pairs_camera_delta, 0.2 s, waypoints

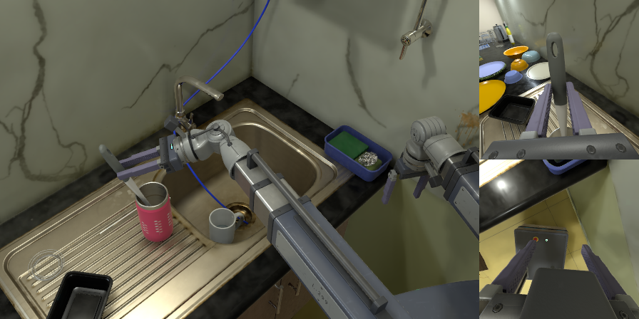R 428 97 1303, -1 68 74, 97 -16 17, 80. L -267 23 1128, -95 31 10, -16 -72 67, 24. Camera 1921, 2 -68 -74

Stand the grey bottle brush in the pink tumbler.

R: position x=+0 y=-1 z=+0 | L: position x=+0 y=-1 z=+0 rotation rx=-0.1 ry=-0.2 rz=+0.1 grip=+24
